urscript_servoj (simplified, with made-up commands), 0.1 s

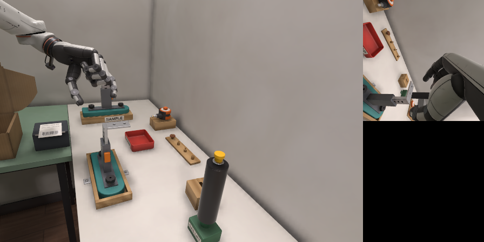R joints -43 12 102 -96 108 29, 534 129 268, -11 -72 -68, 94 -30 17, 53, tips 21 14 176, 21 116 177, 9 62 104, -14 58 91, -31 56 81. Torso joints 378. Base. Camera 252 -506 494, 68 62 -40, 70 -71 10
servoj([-0.7447, 0.2032, 1.7759, -1.6809, 1.8774, 0.5044])
rq_move(155)
set_thumb([0.021, 0.014, 0.176])
set_index([0.021, 0.116, 0.177])
set_middle([0.009, 0.062, 0.104])
set_ring([-0.014, 0.058, 0.091])
set_little([-0.031, 0.056, 0.081])
set_torso([0.378])
set_base([0.000, 0.000, 0.0000])

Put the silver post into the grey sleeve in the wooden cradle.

servoj([-0.7514, 0.2083, 1.7419, -1.6948, 1.9104, 0.4621])
rq_move(145)
set_thumb([0.021, 0.011, 0.176])
set_index([0.021, 0.120, 0.178])
set_middle([0.009, 0.062, 0.106])
set_ring([-0.014, 0.057, 0.093])
set_little([-0.030, 0.056, 0.083])
set_base([0.000, 0.000, -0.0002])
